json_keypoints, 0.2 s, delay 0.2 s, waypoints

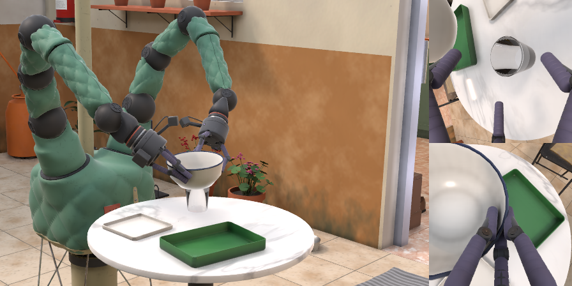R 667 -170 166, 65 49 -58, 76 -40 51, 9. L 516 29 131, 32 -68 -66, -92 -6 -38, 102. Camera 1926 -1319 645, -69 69 -22, 70 71 1
{"right": {"points": [589.7, -229.3, 235.7, 656.2, -164.6, 158.2, 678.4, -176.2, 173.1]}, "left": {"points": [478.3, 111.1, 210.2, 459.8, 25.7, 107.9, 572.5, 33.1, 154.0]}}

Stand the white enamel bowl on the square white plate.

{"right": {"points": [509.8, -313.3, 221.0, 583.0, -254.7, 145.5, 597.8, -263.6, 155.5]}, "left": {"points": [478.3, 110.9, 209.8, 459.9, 25.5, 107.4, 572.6, 33.0, 153.5]}}
